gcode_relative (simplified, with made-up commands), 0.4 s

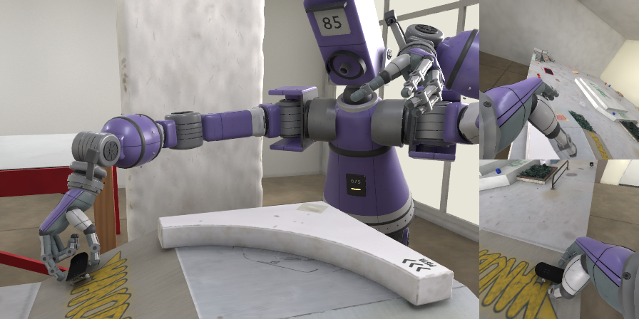R 702 -343 48, 9 52 -85, 67 -66 -34, 30, tips 15 16 124, 15 78 125, 6 43 75, -10 40 66. L 497 126 349, 66 -54 -53, -65 -76 -4, 96, tips 15 12 123, 21 -106 124, 4 -106 125, -13 -107 122. Camera 1152 231 366, -86 -47 -19, -48 88 0

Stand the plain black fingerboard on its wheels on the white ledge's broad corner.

T1 G91 G1 X0.0 Y-0.1 Z0.0 A0.0 B0.0 C0.0 S16.0
T1 M100 (thumb) -0.1 9.0 -0.1
T1 M100 (index) 0.0 -8.1 0.0
T1 M100 (ring) 0.0 0.0 -1.3
